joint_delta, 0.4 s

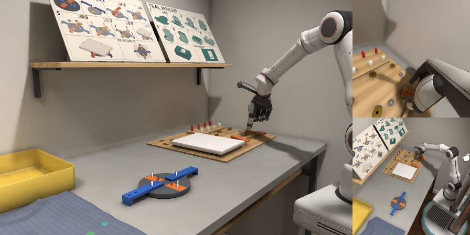R joints 17 19 102 -39 30 60, 703 -221 53, 19 14 -97, 56 -83 -1, 28, tips 21 32 176, 22 101 178, 9 62 105, -14 57 94, -31 55 84. Torso joints 368. Base. Camera -263 913 358, 81 -56 -18, -57 -82 0

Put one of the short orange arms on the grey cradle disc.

R500503501496494508501t500500500i500500500m500500500r500500500l500500500 B500500500
